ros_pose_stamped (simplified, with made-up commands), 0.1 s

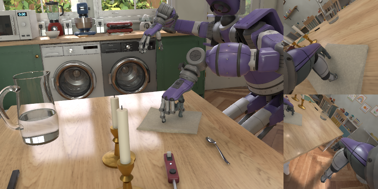R 480 -130 187, 0 0 -100, 91 42 0, 96, tips 15 -12 123, 21 106 124, 4 106 125, -13 107 122. L 533 368 15, 1 1 -100, -92 -40 -2, 41, tips 14 -9 123, 15 -86 126, 6 -43 75, -10 -41 66. Camera 795 1202 375, -17 -94 -30, -98 19 -4
right_pose: {position: {x: 0.4800, y: -0.1302, z: 0.1874}, orientation: {x: -0.539, y: -0.842, z: 0.000, w: 0.001}}
right_gripper: {position: 0.0960}
right_thumb: {thumb_x: 0.0149, thumb_y: -0.0120, thumb_z: 0.1231}
right_index: {index_x: 0.0211, index_y: 0.1056, index_z: 0.1242}
right_middle: {middle_x: 0.0039, middle_y: 0.1063, middle_z: 0.1253}
right_ring: {ring_x: -0.0125, ring_y: 0.1067, ring_z: 0.1216}
left_pose: {position: {x: 0.5331, y: 0.3677, z: 0.0152}, orientation: {x: -0.837, y: 0.547, z: -0.004, w: 0.006}}
left_gripper: {position: 0.0408}
left_thumb: {thumb_x: 0.0136, thumb_y: -0.0087, thumb_z: 0.1235}
left_index: {index_x: 0.0151, index_y: -0.0857, index_z: 0.1257}
left_middle: {middle_x: 0.0064, middle_y: -0.0433, middle_z: 0.0748}
left_ring: {ring_x: -0.0097, ring_y: -0.0405, ring_z: 0.0665}

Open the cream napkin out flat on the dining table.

right_pose: {position: {x: 0.4803, y: -0.1300, z: 0.1873}, orientation: {x: -0.539, y: -0.842, z: 0.000, w: 0.001}}
left_pose: {position: {x: 0.5214, y: 0.3663, z: 0.0132}, orientation: {x: -0.790, y: 0.613, z: -0.005, w: 0.006}}
left_gripper: {position: 0.0416}
left_thumb: {thumb_x: 0.0130, thumb_y: -0.0075, thumb_z: 0.1240}
left_index: {index_x: 0.0152, index_y: -0.0846, index_z: 0.1257}
left_middle: {middle_x: 0.0064, middle_y: -0.0433, middle_z: 0.0742}
left_ring: {ring_x: -0.0096, ring_y: -0.0405, ring_z: 0.0666}
